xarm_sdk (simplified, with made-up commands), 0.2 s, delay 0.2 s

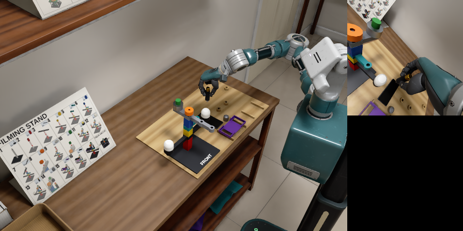R 502 -162 208, 0 -1 -100, 100 6 0, 11, tips 15 34 124, 25 59 125, 7 60 126, -10 43 56, -22 42 51. Base. Camera 53 933 1179, 36 -63 -69, -87 -50 1
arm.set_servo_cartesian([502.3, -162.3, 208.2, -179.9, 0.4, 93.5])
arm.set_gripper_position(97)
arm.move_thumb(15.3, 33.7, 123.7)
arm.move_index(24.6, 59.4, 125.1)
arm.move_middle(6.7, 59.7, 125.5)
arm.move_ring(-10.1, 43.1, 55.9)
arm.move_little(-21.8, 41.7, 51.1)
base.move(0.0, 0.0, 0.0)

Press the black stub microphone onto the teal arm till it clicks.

arm.set_servo_cartesian([495.4, -59.8, 225.5, -179.9, 0.2, 80.9])
arm.set_gripper_position(0)
arm.move_thumb(17.4, 59.2, 112.9)
arm.move_index(21.7, 47.0, 119.9)
arm.move_middle(5.7, 46.5, 118.7)
arm.move_ring(-10.2, 42.8, 55.8)
arm.move_little(-21.1, 40.8, 51.7)
